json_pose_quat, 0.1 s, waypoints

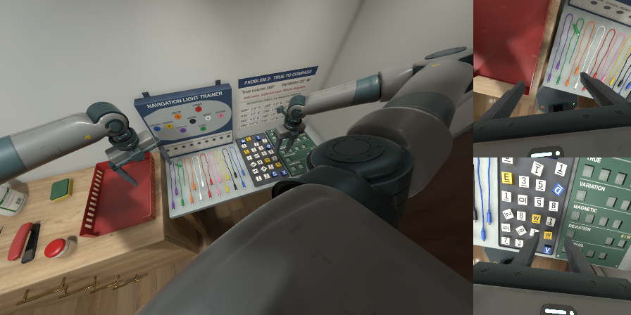R 321 -559 119, 0 0 -100, -37 -93 0, 57. L 559 -21 222, 0 0 -100, 0 -100 0, 128. Base. Camera 108 -52 751, 43 -39 -81, -67 -74 0
{"right": {"position": [0.321, -0.559, 0.119], "rotation": [0.001, -0.982, 0.188, 0.002], "gripper": 0.057}, "left": {"position": [0.559, -0.021, 0.222], "rotation": [0.001, -1.000, 0.000, 0.001], "gripper": 0.128}, "base": [0.000, 0.000, 0.000]}

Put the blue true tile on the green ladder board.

{"right": {"position": [0.360, -0.568, 0.106], "rotation": [0.000, -0.982, 0.188, 0.001], "gripper": 0.046}, "left": {"position": [0.560, -0.021, 0.222]}}
